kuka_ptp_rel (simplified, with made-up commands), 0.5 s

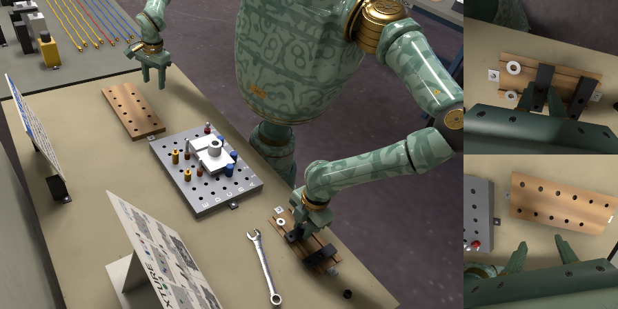R joints 17 67 -36 128 95 -109 -112, 304 -323 998, 1 0 -100, 26 -97 0, 56. L joints 80 65 -129 112 -135 56 -144, 295 351 886, -1 1 -100, 18 98 0, 27. Torso joints 472. Base. Camera 871 563 1681, -54 -47 -69, -72 68 10

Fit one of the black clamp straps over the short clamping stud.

R: PTP_REL {A1 -0.10, A2 0.07, A3 0.07, A4 -0.06, A5 -0.04, A6 0.16, A7 -0.17}
L: PTP_REL {A1 4.36, A2 1.06, A3 0.52, A4 4.85, A5 0.25, A6 5.67, A7 -0.88}
L: GRIP(15.5)
